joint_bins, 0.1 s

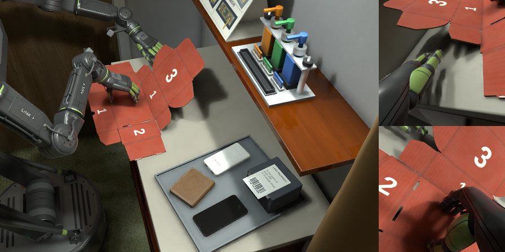R joints 30 9 -63 101 -2 -89 63, 427 28 818, 0 1 -100, 100 2 0, 63, tips 15 8 125, 21 86 125, 4 87 125, -12 86 122, -27 88 109. L joints 47 38 -59 46 126 -48 -88, 581 256 779, 16 -26 -95, -52 80 -30, 30, tips 56 -104 75, 27 -144 97, 4 -153 102, -18 -145 97, -39 -121 88. Torso joints 464. Base. Camera 351 -1050 1781, 21 66 -72, 96 -29 1

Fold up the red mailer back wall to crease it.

131 131 129 133 135 129 120 230 128 128 128 128 128 128 128 129 128 128 128 128 128 128 128 132 144 117 150 115 133 155 79 128 128 128 128 128 128 128 128 128 128 128 128 128 128 128 128 128 128 128
